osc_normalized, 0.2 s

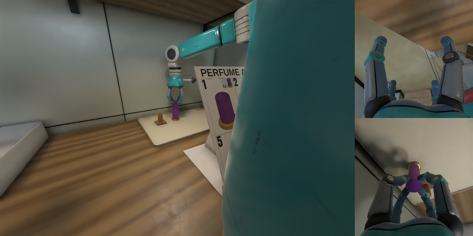R 432 -587 104, 1 -1 -100, 23 97 -1, 26, tips 0 -19 122, 19 0 122, 0 20 122, -20 0 122. L 334 106 165, 0 0 -100, 0 -100 0, 126, tips 0 73 123, 73 0 123, 0 -73 123, -73 0 123. Base. Head -60 23. Camera 122 -78 261, 47 -80 -39, -86 -51 0

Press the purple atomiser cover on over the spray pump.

[0.000, 0.006, 0.044, 0.000, 0.000, 0.000, 0.82, 0.000, 0.000, 0.000, 0.000, 0.000, 0.000, 0.000, 0.000, 0.000, 0.000, 0.000, 0.000, 0.000, 0.000, 0.000, 0.000, 0.000, 0.000, -1.00, 0.000, 0.000, 0.000, 0.000, 0.000, 0.000, 0.000, 0.000, 0.000, 0.000, 0.000, 0.000, 0.000, 0.000, 0.000, 0.000, 0.000]
